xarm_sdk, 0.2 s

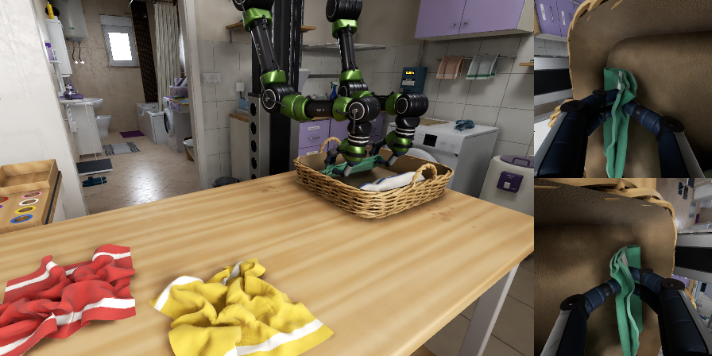R 450 -113 949, -69 1 -73, -73 1 69, 2, tips 0 -8 142, 12 11 146, -12 11 146. L 454 104 949, -69 1 -73, 73 -1 -69, 0, tips 0 6 142, 12 -11 145, -12 -11 145. Base. Camera 1113 -761 1263, -81 47 -36, 50 86 0
right.set_servo_cartesian([450.3, -113.3, 948.7, 136.6, 0.2, -90.7])
right.set_gripper_position(12)
right.move_thumb(0.0, -8.0, 142.2)
right.move_index(11.5, 11.0, 145.5)
right.move_middle(-11.5, 10.9, 145.8)
left.set_servo_cartesian([454.2, 104.0, 949.3, -136.6, -0.2, 89.4])
left.set_gripper_position(0)
left.move_thumb(0.0, 5.9, 141.6)
left.move_index(11.5, -11.0, 145.0)
left.move_middle(-11.5, -10.6, 145.3)
base.move(0.0, 0.0, 0.0)

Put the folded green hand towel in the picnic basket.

right.set_servo_cartesian([458.8, -113.3, 936.3, 135.2, 0.1, -90.7])
right.set_gripper_position(0)
right.move_thumb(0.0, 14.5, 129.1)
right.move_index(11.5, -9.1, 135.6)
right.move_middle(-11.5, -9.9, 135.8)
left.set_servo_cartesian([461.4, 103.8, 936.9, -135.2, -0.1, 89.4])
left.move_thumb(0.0, -14.9, 129.6)
left.move_index(11.5, 6.9, 136.3)
left.move_middle(-11.5, 9.2, 135.7)
base.move(0.0, -0.1, 0.0)
